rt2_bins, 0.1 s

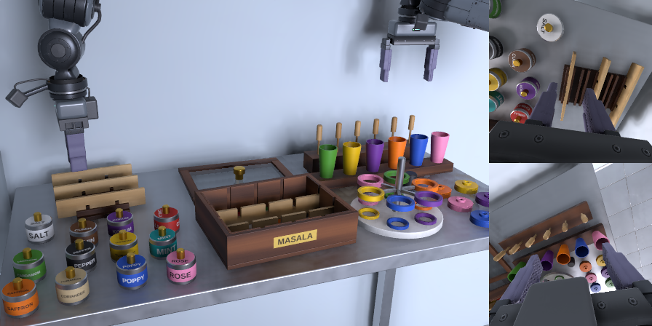R 377 -5 217, 0 0 -100, 0 -100 0, 94. L 142 704 121, 0 -1 -100, 95 30 0, 40. Base. Camera -786 469 479, 92 -8 -37, -8 -100 0

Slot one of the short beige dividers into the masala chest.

0 128 128 128 128 128 128 0 129 125 125 128 128 128 146 128 128 128
